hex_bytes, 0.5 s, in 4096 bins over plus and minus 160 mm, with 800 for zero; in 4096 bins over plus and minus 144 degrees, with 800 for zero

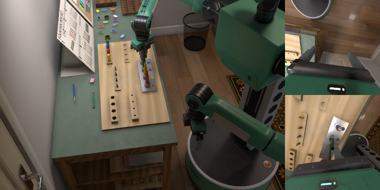R -35 1099 1292, 1 100 2, 78 -2 63, 11. L 157 986 702, 0 100 0, 13 0 -99, 110. Base. Camera 1230, -3 73 68, 100 4 0

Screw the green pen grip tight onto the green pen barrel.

7FC8048017FF7FFB82FEE800800800800800800000800800800
